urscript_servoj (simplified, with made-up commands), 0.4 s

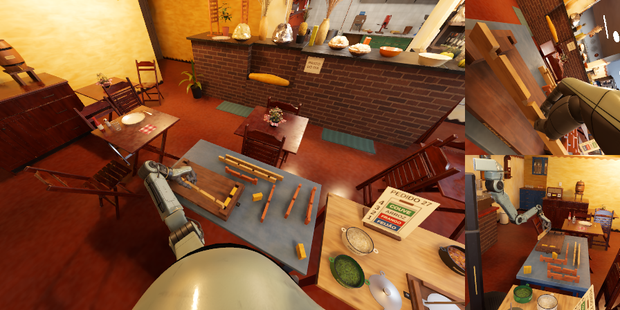R joints -31 31 74 -46 -106 44, 627 164 134, -26 -36 -89, 82 -58 0, 7, tips 20 41 149, 24 68 151, 10 67 149, -14 52 67. Torso joints 745. Base. Head -7 46. Camera 110 -9 887, 69 -8 -72, -12 -99 0
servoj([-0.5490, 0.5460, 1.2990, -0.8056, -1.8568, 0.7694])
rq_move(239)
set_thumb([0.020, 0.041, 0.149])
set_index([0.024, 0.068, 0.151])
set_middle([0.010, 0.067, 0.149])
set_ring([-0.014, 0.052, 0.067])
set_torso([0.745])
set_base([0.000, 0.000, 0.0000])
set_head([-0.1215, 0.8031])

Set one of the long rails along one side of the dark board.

servoj([-0.5493, 0.5404, 1.2515, -0.7911, -1.8151, 0.8113])
rq_move(255)
set_thumb([0.027, 0.081, 0.130])
set_index([0.026, 0.043, 0.139])
set_middle([0.007, 0.051, 0.140])
